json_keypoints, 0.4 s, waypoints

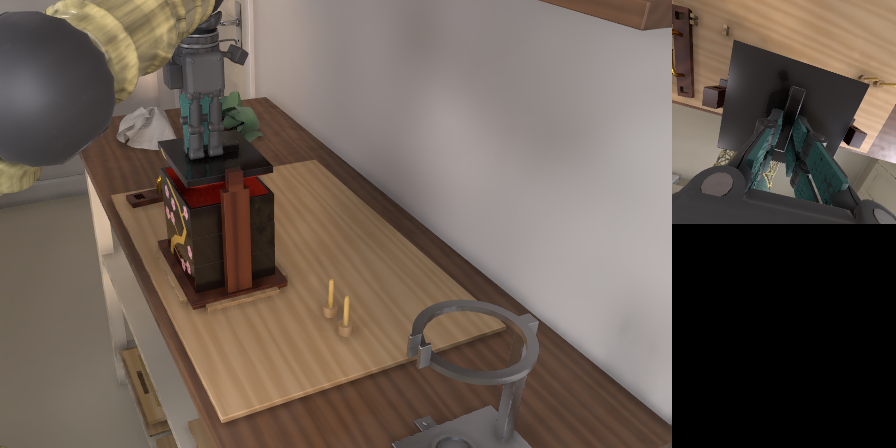R 586 37 1099, 0 0 -100, 22 -97 0, 16. Base. Camera 524 -967 1517, 23 84 -49, 97 -25 4
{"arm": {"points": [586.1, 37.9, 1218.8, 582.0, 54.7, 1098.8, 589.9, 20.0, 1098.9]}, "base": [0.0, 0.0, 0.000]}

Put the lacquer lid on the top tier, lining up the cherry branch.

{"arm": {"points": [586.7, 37.9, 1197.8, 584.4, 47.5, 1077.8, 589.1, 27.8, 1077.9]}, "base": [0.1, 0.0, -0.001]}
